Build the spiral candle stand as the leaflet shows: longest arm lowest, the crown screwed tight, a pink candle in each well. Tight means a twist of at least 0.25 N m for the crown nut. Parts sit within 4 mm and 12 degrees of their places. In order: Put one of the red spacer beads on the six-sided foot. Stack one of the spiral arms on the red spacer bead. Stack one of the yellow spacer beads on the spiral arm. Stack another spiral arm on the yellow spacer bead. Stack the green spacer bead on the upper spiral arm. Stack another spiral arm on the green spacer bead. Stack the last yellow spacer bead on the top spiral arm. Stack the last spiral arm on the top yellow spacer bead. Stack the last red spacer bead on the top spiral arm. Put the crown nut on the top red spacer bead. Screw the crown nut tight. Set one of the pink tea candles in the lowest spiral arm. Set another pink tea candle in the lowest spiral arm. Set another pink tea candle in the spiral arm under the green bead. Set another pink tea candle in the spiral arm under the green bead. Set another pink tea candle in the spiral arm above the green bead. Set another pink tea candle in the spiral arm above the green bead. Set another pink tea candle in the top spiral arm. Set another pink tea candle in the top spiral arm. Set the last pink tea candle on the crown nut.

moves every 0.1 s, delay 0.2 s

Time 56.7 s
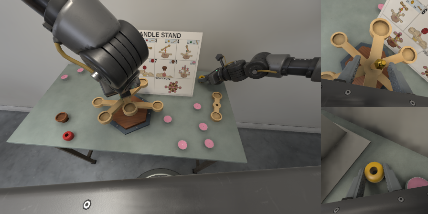C556 R560626390454571554576500565036e629548310 L462589334475582552590500543058e441485303 E496555

R496458482500489500500e510473487 L499456499500519500500
R492454476500486500500e510472486 L498450499500524500500e441475465
R487452472499484500500 L496445498500527500500e432480461
R484454469499484500500 L495444496500528500500e428489461
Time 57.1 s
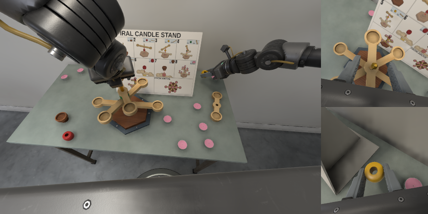C556 R558610383447570547567500575036e633538305 L462572334488582556598500521058e424475292 E496555

R481456468500484500500 L492444495500528500500e426499460
R477457468500483500500 L488446494500528500500e429507461
R473458469499483500500 L483449491500528500500e434514462
R470460470499483500500 L477452488500529500500e437520462
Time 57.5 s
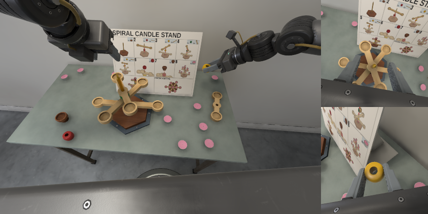C556 R551592370438570535548500587036e635529300 L459549332510582557598500482058e395474277 E496555

R466462472500483500500 L468462484500529500500e438532469
R462464474500483500500 L460474480500528500500e440542474
R459467478500484500500 L456495479500527500500e446547476
R456469481499484500500 L455512478499528500500
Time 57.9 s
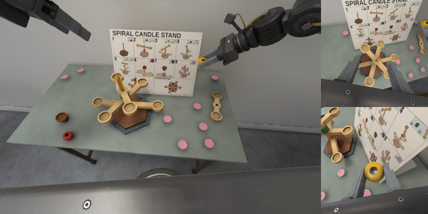C556 R538576359432571519527500596036e631520302 L446533326532582548583500444058e369486263 E496555

R453472484500484500500 L457527478499529501500
R451477486500484500500 L461535480500528501500
R449482487500484500500 L466542482500527501500
R448486488500484500500 L469545483499525500500
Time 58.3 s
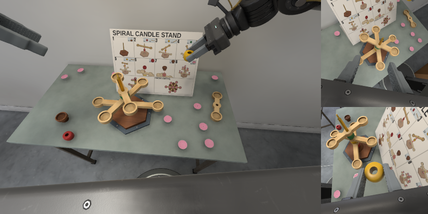C556 R519564352430571503504500600036e619512309 L429541317548582532555501416058e352507254 E496555

R447491488500484501500 L471547484499522500500
R446495487500484501500e452492521 L472548485500518500500e487532487
R447500485500484500500 L474549487500513501500
R449504483500485500500 L476549487500509501500
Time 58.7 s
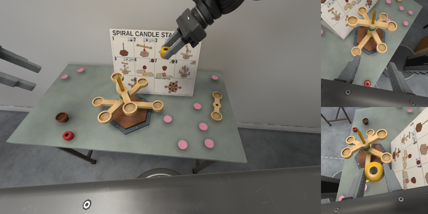C556 R497560347431571487481500598036e600508318 L417560310556581515526500403058e344524249 E496555

R455507483500487501500 L477551489
R463507485500488501500 L478552490
R474506488500492500500 L480552491
R484504491500495500500 L481552491
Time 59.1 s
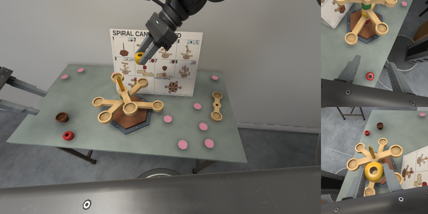C556 R477563339435571472460500592036e582508325 L406584305557582510518500402058e341537243 E496555

R493502495 L483553492
R498500498500499501500 L485553492
L488548494
L491543495
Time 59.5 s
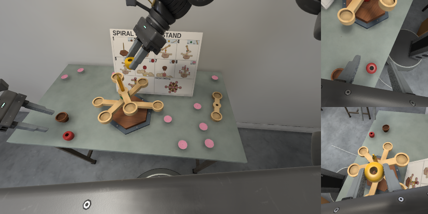C556 R474564338436571470458500591036e578508326 L400603302557582510518500402058e339547236 E496555

L495532497
L499521499
L500510500
L501503500
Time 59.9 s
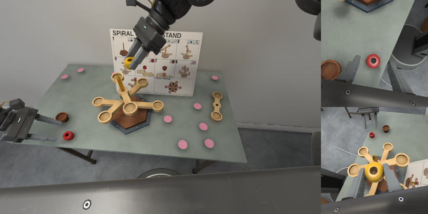C556 R474564338436571470458500591036e578509326 L398617301557582510518500402058e339550235 E496555

hold
R500500500
hold
R498500499
R493501496
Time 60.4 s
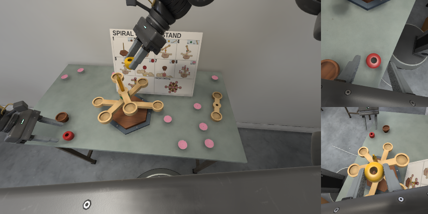C556 R474564338436571470458500591036e578509326 L398618301556582511518500402058e339550235 E496555

R484501493
R476502489
R474505488
R479509490
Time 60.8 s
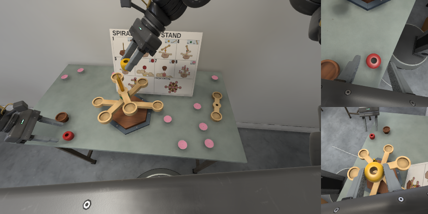C556 R468564335436571470457500590036e573509327 L398618301556582511518500402058e339550235 E496555

R486512494500500500500
R494514497
R499516500
R501516500 L500500500
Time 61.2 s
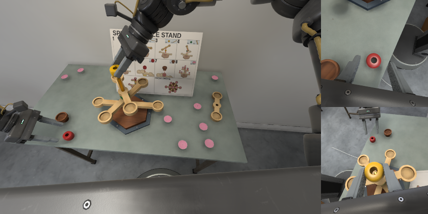C556 R461569332436571470457500590036e567511328 L398618301556582511518500402058e339550235 E496555

R501519500
R501524500
R500527500
R500527500
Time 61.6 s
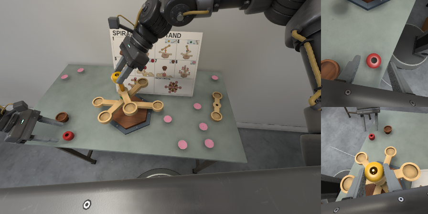C556 R462577332436571470457500590036e567516330 L398618301556582511518500402058e339550235 E496555

R500523500e497509503
R501517500e498506502
R501509500500500500522
R501504500
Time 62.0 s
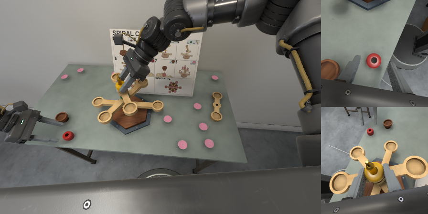C556 R462587332436571470457500590036e566521332 L398618301556582511518500402058e339550235 E496555

R500501500
hold
hold
hold
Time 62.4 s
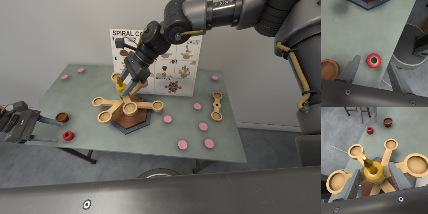C556 R462588332436571470457500590058e566521332 L398618301556582511518500402058e339550235 E496555

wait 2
R501494500
R502486500500501500500
R506476501501505499500
R512470502501511498500
R524471503501519496500
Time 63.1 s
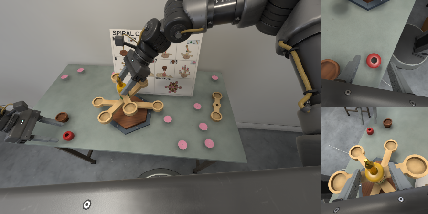C556 R462584332436571471459500591058e568518331 L398618301556582511518500402058e339550235 E496555

R536477504501524495500
R546488506501527495500
R551498506501528495500
R552506506500528495500e537486482
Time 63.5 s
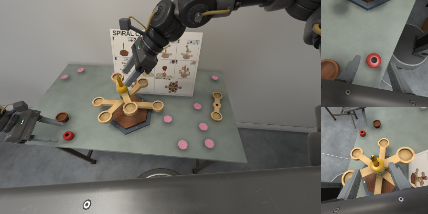C556 R473573334434575490486500599058e583509325 L398618301557582511518500402058e339550235 E496555

R551511505499527494500e531486482
R552515505498528494500e526489484
R552517505498528494500e522492486
R551519504498528495500e517493488
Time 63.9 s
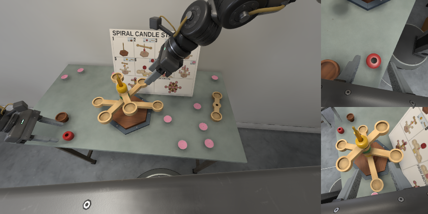C556 R495576336441579515525500597058e597504318 L398618301556582511518500402058e339550235 E496555

R550521504498528495500e512494490
R550522504497528495500e509495492
R550522503496528495500e506496494
R551524503495529495500e504497496
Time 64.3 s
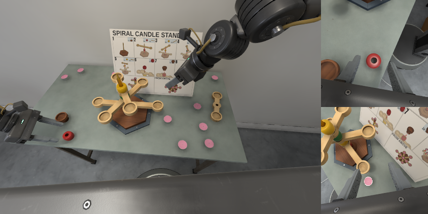C556 R515584338456583534561500579058e603502314 L398618301556582511518500402058e339550235 E496555

R550525503495529496500e503500498
R550526503495529497500e503503500
R548526502495528497500
R548527501495528497500
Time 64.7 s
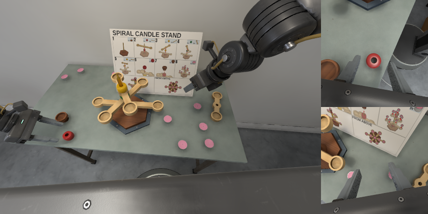C556 R536594339476588542588501548058e606502312 L398618301556582511518500402058e339550235 E496555

R547528501495528498500e509518505
R546529501495528499500e514525505
R543529502495527499500
R536528502495524499500
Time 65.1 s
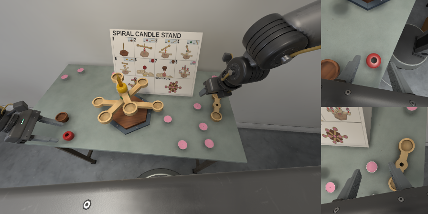C556 R556605340495591541600501510058e611509314 L398618301556582511518500402058e339550235 E496555

R528525501496520500500e512527504
R517519501497514500500e511524504
R510514501498509500500
R504507501
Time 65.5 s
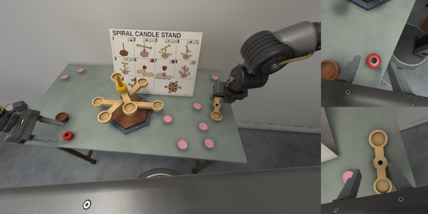C556 R570617340508594533597500476058e616519315 L398618301556582511518500402058e339550235 E496555

hold
hold
hold
hold
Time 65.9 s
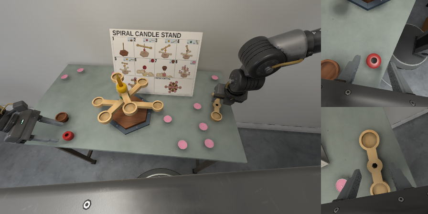C556 R571619341509594532596500473058e616521316 L398618301556582511518500402058e339550235 E496555

R500505501
R500511502
R501519504
R501523506
R502521505
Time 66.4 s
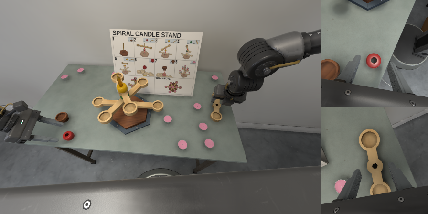C556 R571622341509594533596500473058e615524317 L398618301556582511518500402058e339550235 E496555

R501515504
R500508502
hold
hold
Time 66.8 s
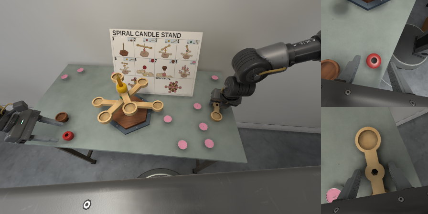C556 R571629343509594532596500473058e615530319 L398618301556582511518500402058e339550235 E496555

R501499500500501500460
R501499500500501500460
R500500500500500500460
R500500500500500500460
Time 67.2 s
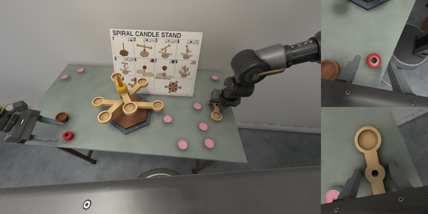C556 R572630343510594532596500472055e615530319 L398618301556582511518500402058e339550235 E496555

R500500500500500500460
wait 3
R499494499
R497486498500499500500
R492476496500495500500
